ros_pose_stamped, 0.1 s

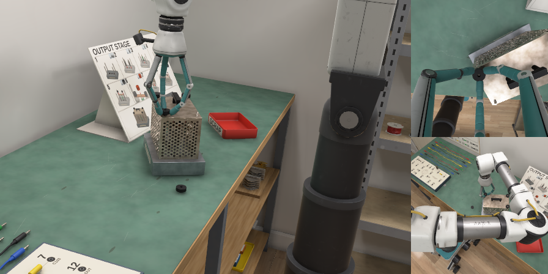R 447 -183 175, 0 0 -100, -43 -90 0, 19, tips 0 -17 198, 13 7 198, -14 9 198. Base. Camera 8 906 560, 27 -89 -36, -94 -32 9
pose: {position: {x: 0.4466, y: -0.1830, z: 0.1747}, orientation: {x: 0.975, y: -0.222, z: 0.000, w: 0.001}}
gripper: {position: 0.0190}
thumb: {thumb_x: 0.0000, thumb_y: -0.0167, thumb_z: 0.1979}
index: {index_x: 0.0132, index_y: 0.0066, index_z: 0.1982}
middle: {middle_x: -0.0136, middle_y: 0.0088, middle_z: 0.1981}
base: {forward: 0.0000, left: 0.0000, turn_left: 0.000}

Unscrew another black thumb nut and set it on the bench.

pose: {position: {x: 0.4449, y: -0.1830, z: 0.1755}, orientation: {x: 0.997, y: 0.077, z: 0.000, w: 0.000}}
gripper: {position: 0.0045}
thumb: {thumb_x: 0.0000, thumb_y: -0.0001, thumb_z: 0.1921}
index: {index_x: -0.0082, index_y: -0.0062, index_z: 0.1882}
middle: {middle_x: 0.0081, middle_y: -0.0025, middle_z: 0.1892}
base: {forward: 0.0000, left: -0.0001, turn_left: 0.000}
